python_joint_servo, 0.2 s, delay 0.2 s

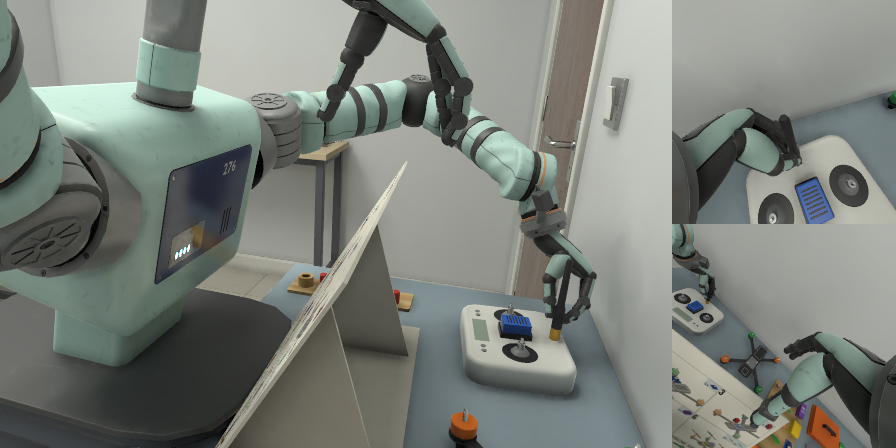R joints 147 74 -78 127 -105 112 -131, 358 -112 357, -8 0 -100, 100 0 -8, 81, tips 13 -10 103, 18 89 104, 3 90 105. L joints 96 74 -90 105 97 -51 94, 567 182 73, -18 -50 -85, -93 -19 30, 8, tips 15 -27 105, 20 -47 105, 7 -49 105. Torso joints 166. Base. Camera 428 -504 402, -25 91 -32, 96 28 4
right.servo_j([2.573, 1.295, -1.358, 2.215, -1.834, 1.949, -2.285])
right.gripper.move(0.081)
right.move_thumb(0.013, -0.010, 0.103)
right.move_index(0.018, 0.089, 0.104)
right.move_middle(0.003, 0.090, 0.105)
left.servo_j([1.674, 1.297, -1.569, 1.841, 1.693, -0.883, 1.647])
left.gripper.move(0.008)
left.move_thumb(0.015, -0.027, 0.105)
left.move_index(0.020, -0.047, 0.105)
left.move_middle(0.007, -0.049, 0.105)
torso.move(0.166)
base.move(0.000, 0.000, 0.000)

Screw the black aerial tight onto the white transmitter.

left.servo_j([1.587, 1.242, -1.450, 1.655, 2.087, -0.951, 0.945])
left.gripper.move(0.000)
left.move_thumb(0.016, -0.055, 0.092)
left.move_index(0.017, -0.036, 0.100)
left.move_middle(0.004, -0.034, 0.098)
